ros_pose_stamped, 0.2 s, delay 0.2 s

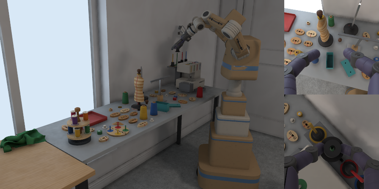R 506 -384 385, 51 14 -85, 26 -96 -1, 21, tips 0 -18 145, 0 19 146. L 489 322 479, 68 -18 -71, -26 -97 0, 37, tips 0 27 146, 0 -27 146. Base. Camera 344 2223 721, 19 -94 -30, -98 -19 0
right_pose: {position: {x: 0.5065, y: -0.3845, z: 0.3852}, orientation: {x: -0.953, y: -0.126, z: -0.271, w: 0.039}}
right_gripper: {position: 0.0206}
right_thumb: {thumb_x: 0.0000, thumb_y: -0.0178, thumb_z: 0.1454}
right_index: {index_x: 0.0000, index_y: 0.0194, index_z: 0.1461}
left_pose: {position: {x: 0.4886, y: 0.3215, z: 0.4794}, orientation: {x: 0.916, y: -0.119, z: 0.380, w: 0.050}}
left_gripper: {position: 0.0371}
left_thumb: {thumb_x: 0.0000, thumb_y: 0.0271, thumb_z: 0.1456}
left_index: {index_x: 0.0000, index_y: -0.0266, index_z: 0.1465}
base: {forward: 0.0000, left: 0.0000, turn_left: 0.000}

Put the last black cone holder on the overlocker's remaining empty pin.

right_pose: {position: {x: 0.5089, y: -0.3839, z: 0.3702}, orientation: {x: -0.954, y: -0.122, z: -0.271, w: 0.038}}
right_gripper: {position: 0.0060}
right_thumb: {thumb_x: 0.0000, thumb_y: 0.0066, thumb_z: 0.1341}
right_index: {index_x: 0.0000, index_y: -0.0187, index_z: 0.1247}
left_pose: {position: {x: 0.4881, y: 0.3213, z: 0.4798}, orientation: {x: 0.916, y: -0.119, z: 0.381, w: 0.050}}
left_gripper: {position: 0.0376}
left_thumb: {thumb_x: 0.0000, thumb_y: 0.0270, thumb_z: 0.1456}
left_index: {index_x: 0.0000, index_y: -0.0269, index_z: 0.1464}
